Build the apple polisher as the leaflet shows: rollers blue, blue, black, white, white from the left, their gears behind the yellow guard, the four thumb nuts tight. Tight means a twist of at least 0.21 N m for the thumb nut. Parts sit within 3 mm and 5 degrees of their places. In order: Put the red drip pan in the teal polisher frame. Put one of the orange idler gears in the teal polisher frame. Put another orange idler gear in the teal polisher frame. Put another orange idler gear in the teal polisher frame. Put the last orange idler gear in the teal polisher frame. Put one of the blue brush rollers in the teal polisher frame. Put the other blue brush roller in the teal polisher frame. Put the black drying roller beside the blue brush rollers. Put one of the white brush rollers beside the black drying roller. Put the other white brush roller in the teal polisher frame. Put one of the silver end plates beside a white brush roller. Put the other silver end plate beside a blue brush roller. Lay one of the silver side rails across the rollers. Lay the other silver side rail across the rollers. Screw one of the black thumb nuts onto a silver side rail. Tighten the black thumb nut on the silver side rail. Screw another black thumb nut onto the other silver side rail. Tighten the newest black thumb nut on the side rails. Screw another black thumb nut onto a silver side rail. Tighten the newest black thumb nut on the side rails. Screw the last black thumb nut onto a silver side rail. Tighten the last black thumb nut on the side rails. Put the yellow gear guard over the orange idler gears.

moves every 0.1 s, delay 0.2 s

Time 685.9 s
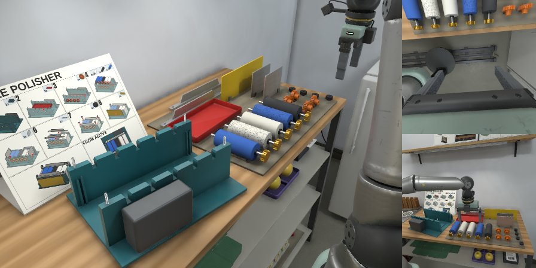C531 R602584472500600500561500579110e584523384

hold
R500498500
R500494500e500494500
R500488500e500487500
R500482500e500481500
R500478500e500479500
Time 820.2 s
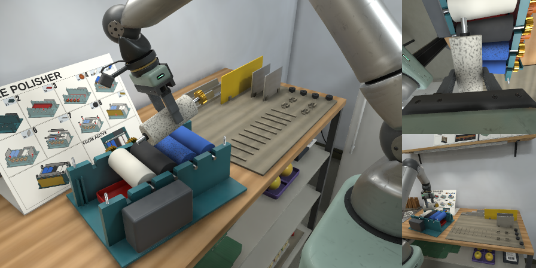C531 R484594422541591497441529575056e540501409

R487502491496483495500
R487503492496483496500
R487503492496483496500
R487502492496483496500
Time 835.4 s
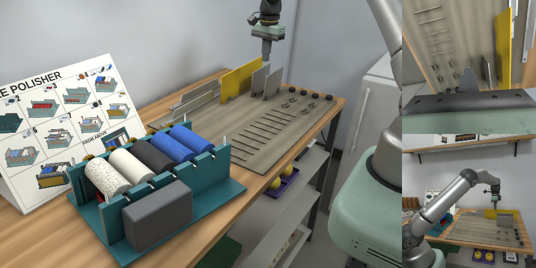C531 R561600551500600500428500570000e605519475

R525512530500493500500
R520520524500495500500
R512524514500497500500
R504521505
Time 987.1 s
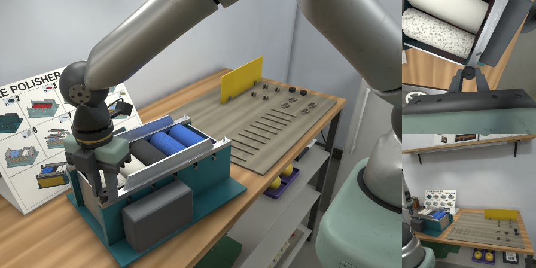C531 R455612377500600500584500445026e533506381

hold
R500500501500500500514
R500500501500500500508
R500500500
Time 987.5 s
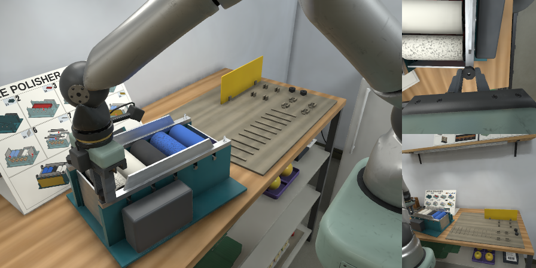C531 R455612377500600500573500432026e533506380

R500500499500485499500
R500500499500462500500
R500500501500449500500
R500500501500446500500e499502520
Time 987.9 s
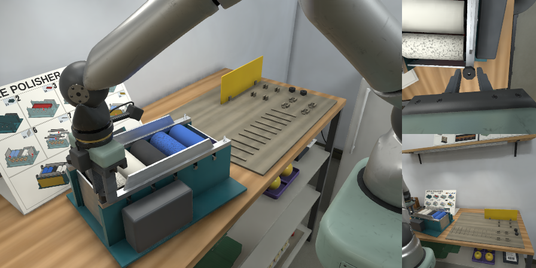C531 R455611377500600500584500445034e532506382

R500501500500445500500
R500501500500445500500
R500500499500445500500
R500500500500445500500
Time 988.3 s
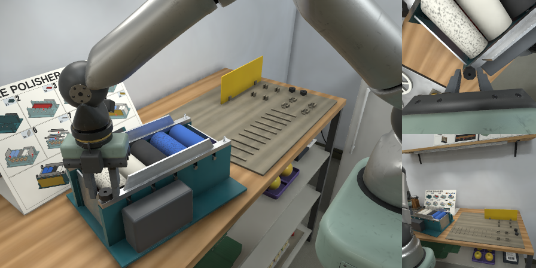C531 R455612377500600500597500524034e532507390

R500500500500445500500
R500500500500445500500e499506519
R500500500500446500500
R500500501500446500500
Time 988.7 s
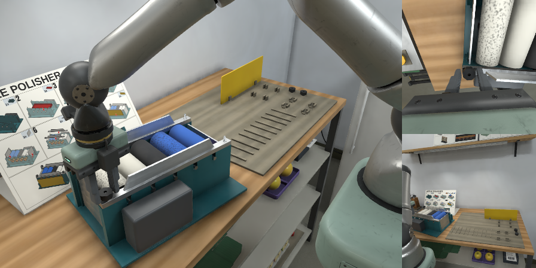C531 R455612377500600500547500588034e532509398

R500500500500445500500
R500500500500445500500
R500500500500445500500
R500500500500445500500e498510518
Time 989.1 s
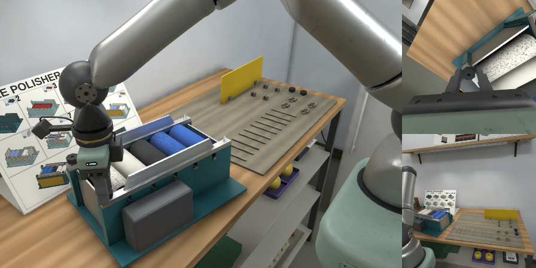C531 R455612377500600500466500594034e531512405

R500501500500445500500
R500500500500446500500
R500500499500445500500
R500500500500445500500e498512516
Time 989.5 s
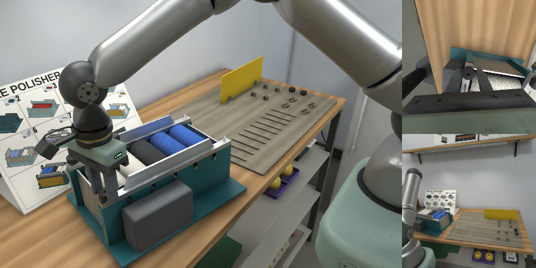C531 R455612377500600500407500537034e530516412

R500501500500446500500
R500500500500445500500
R500500500500445500500
R500500500500446500500e498514514
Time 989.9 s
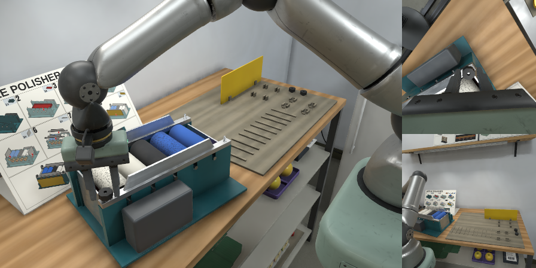C531 R455612377500600500410500456034e529521418

R500500500500445500500
R500501500500445500500
R500501500500460500500
R501500500500482500500
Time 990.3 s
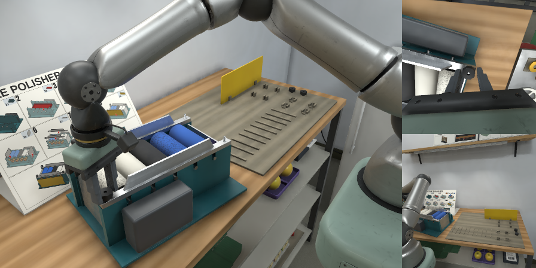C531 R455611377500600500472500404034e528527423

hold
R500500500
R499500500500501500467
hold
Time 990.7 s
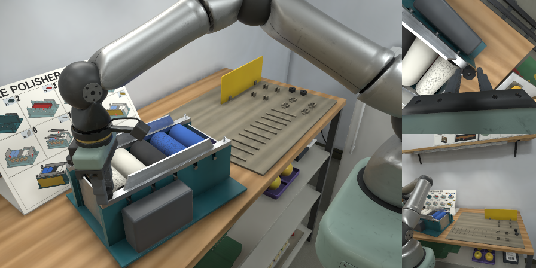C531 R455611377500600500499500400034e528528424

R500500500
hold
hold
R500500500500513500500
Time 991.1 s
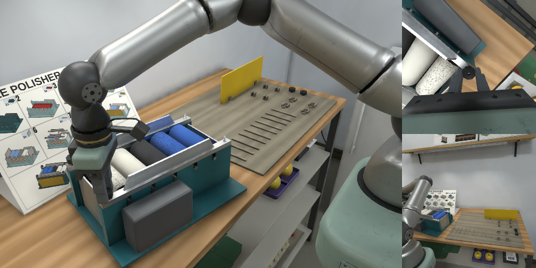C531 R455612377500600500498500400026e528528424

R500500500500534500500e502494496
R500500500500548500500
R500500500500551500500
R500500500500551500500
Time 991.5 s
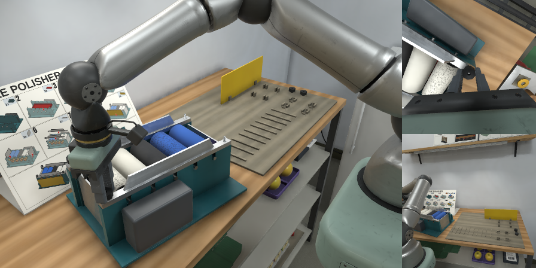C531 R455612377500600500465500406026e529525422

R500500500500551500500
R500500499500551500500e502489489
R500500499500552500500
R500500499500551500500
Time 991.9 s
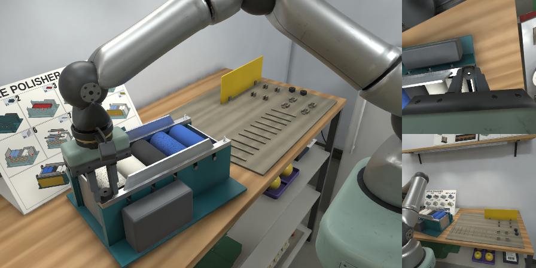C531 R455612377500600500409500458026e530520417

R499500499500551500500
R499500499501551500500e501491487
R499500499501551500500
R499500499500551500500
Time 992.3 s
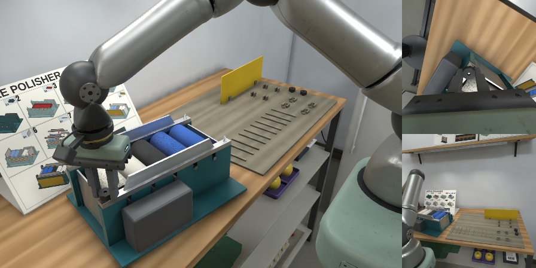C531 R455612377500600500406500535026e530515411

R499500499500552500500
R499500500500552500500
R499500500500551501500
R499500500500551500500
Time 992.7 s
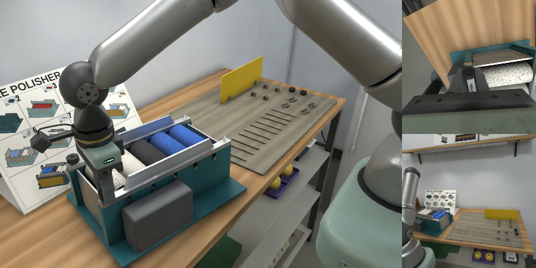C531 R456612377500600500458500591026e531511404

R498500500500551500500
R498500500501551500500e501496486
R498500500501551500500
R499500500500551500500
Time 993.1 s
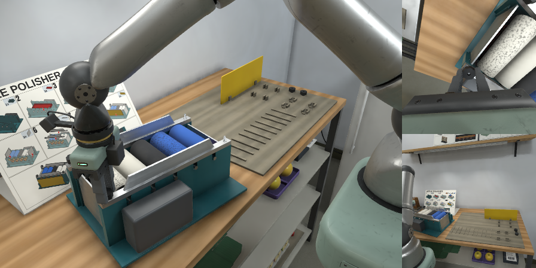C531 R456612377500600499534500594026e531509397

R499500501500551500500
R499500501501551500500
R499500501501551500500
R499500501501552500500
